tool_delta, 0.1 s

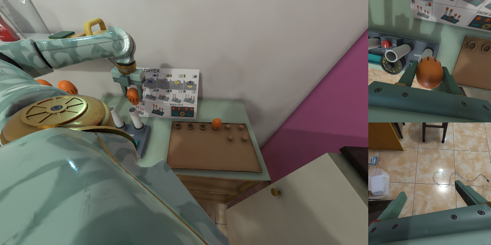R 95 878 -594, -4 81 -59, -97 -16 -16, 110. L -224 348 463, -10 99 1, 99 10 -12, 52. Base. Head 50 49. Camera 1394, 0 75 66, 100 0 0

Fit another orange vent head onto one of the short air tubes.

R500500500 L489446506502498486490 B500500500
